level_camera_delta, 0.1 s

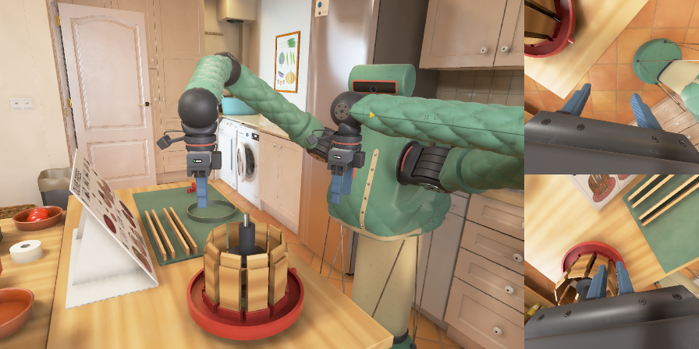R -130 268 694, 1 100 -1, -7 1 100, 18. L 206 270 765, 0 100 0, 53 0 85, 72. Base. Camera 476, 1 28 96, 100 -2 0

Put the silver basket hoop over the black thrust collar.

R484520558500449500500 L459523538501500501500 B500500500
